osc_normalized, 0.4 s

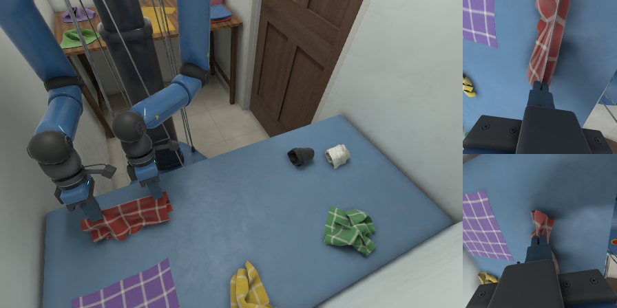R 436 -194 838, 32 1 -95, -94 -7 -33, 2. L 424 -26 838, 32 3 -95, -94 -7 -32, 2. Base. Camera 786 62 1444, -57 22 -79, 33 94 2

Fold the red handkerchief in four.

[-0.178, -0.012, -0.171, 0.005, -0.077, -0.011, 1.00, -0.178, -0.012, -0.171, 0.002, -0.075, -0.008, 0.92, 0.000, 0.000, 0.000]
